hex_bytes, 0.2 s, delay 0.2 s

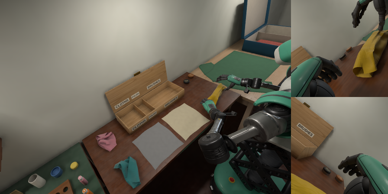R 486 776 939, -51 75 42, -58 -66 48, 80, tips 15 -1 125, 21 95 126, 4 94 126, -13 95 122, -27 95 107. L 332 832 768, -4 84 55, 6 55 -83, 57, tips 15 -11 124, 21 -82 125, 4 -83 125, -13 -84 122, -28 -85 109. Base. Camera 1692, -10 65 75, 99 15 0

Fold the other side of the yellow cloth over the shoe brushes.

84F8628318057F98130127FF7DB80180083E80080C82F8017FF8308027FE81D7EA79B7F47E37D783788A5938008008008007F18008037EE8008008008007FF7F2800800800800
